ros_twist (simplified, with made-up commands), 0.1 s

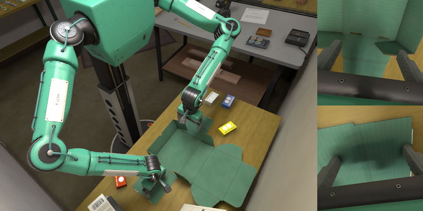R 481 -335 875, 1 0 -100, 1 -100 0, 108. L 461 -25 991, -2 -1 -100, -100 -1 2, 97. Base. Camera 758 -548 1843, -45 48 -76, 79 61 -8

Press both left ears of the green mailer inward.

right_twist: {linear: {x: 0.002, y: 0.003, z: 0.000}, angular: {x: 0.00, y: 0.00, z: 0.00}}
right_gripper: {position: 0.108}
left_twist: {linear: {x: 0.198, y: 0.071, z: -0.030}, angular: {x: -0.01, y: 0.19, z: 0.15}}
left_gripper: {position: 0.110}
cmd_vel: {linear: {x: 0.000, y: 0.000}, angular: {z: 0.00}}
